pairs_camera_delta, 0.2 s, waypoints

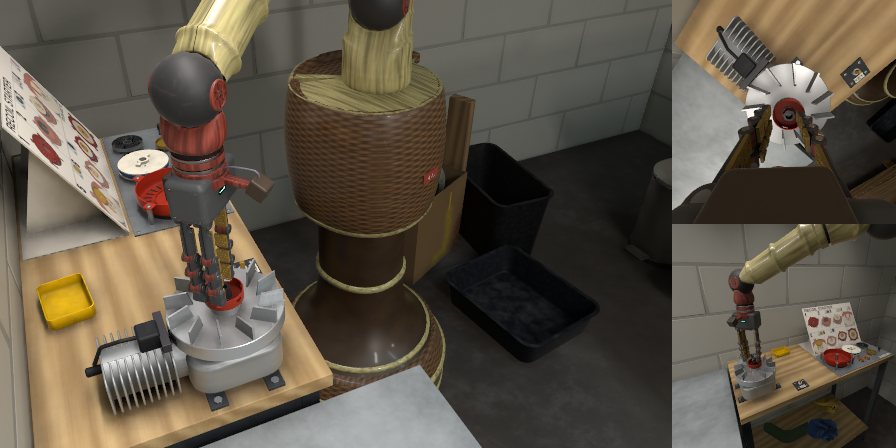R -163 74 852, 1 81 59, 29 -57 77, 41. Base. Camera 718, 0 -81 -58

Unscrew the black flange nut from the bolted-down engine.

position x=-5 y=-2 z=+4 rotation rx=+0.1 ry=+34.7 rz=+25.4 | base forward=+0 left=+0 turn_left=+0.0
